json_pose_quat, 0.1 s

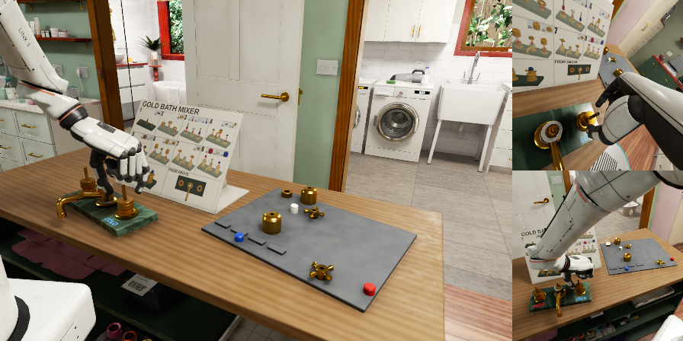R 568 23 103, 1 0 -100, 19 -98 0, 31, tips 20 30 176, 21 103 178, 9 61 99, -14 59 86, -31 57 78. Base. Camera -191 -369 464, 93 6 -36, 8 -100 2
{"arm": {"position": [0.568, 0.023, 0.103], "rotation": [0.001, 0.995, 0.098, 0.006], "gripper": 0.031, "thumb": [0.020, 0.030, 0.176], "index": [0.021, 0.103, 0.178], "middle": [0.009, 0.061, 0.099], "ring": [-0.014, 0.059, 0.086], "little": [-0.031, 0.057, 0.078]}, "base": [0.000, 0.000, 0.000]}

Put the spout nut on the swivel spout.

{"arm": {"position": [0.568, 0.024, 0.128], "rotation": [0.001, 0.995, 0.098, 0.005], "thumb": [0.021, 0.031, 0.176], "index": [0.022, 0.103, 0.177], "middle": [0.008, 0.062, 0.104], "ring": [-0.014, 0.056, 0.091], "little": [-0.030, 0.056, 0.084]}}
